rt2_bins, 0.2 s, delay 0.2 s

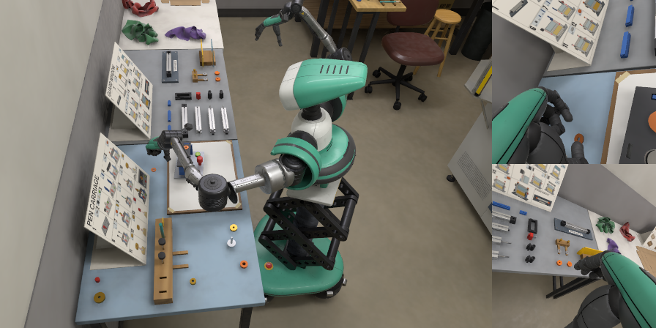R 404 -459 329, 0 1 -100, 100 0 0, 96, tips 15 -12 123, 21 106 124, 4 106 125, -13 107 122, -28 104 102. L 614 198 64, 0 0 -100, -95 32 0, 18, tips 17 -24 106, 17 -70 107, 6 -44 75, -10 -40 66, -22 -39 60. Base. Camera -90 1158 1286, 22 -64 -73, -92 -38 6

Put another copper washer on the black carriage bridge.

0 128 128 128 128 128 128 0 128 128 128 128 128 128 128 128 128 128 128 128 128 128 128 137 137 113 128 128 107 208 128 128 128 128 128 128 128 128 128 128 128 128 128 128 128 128 128 128
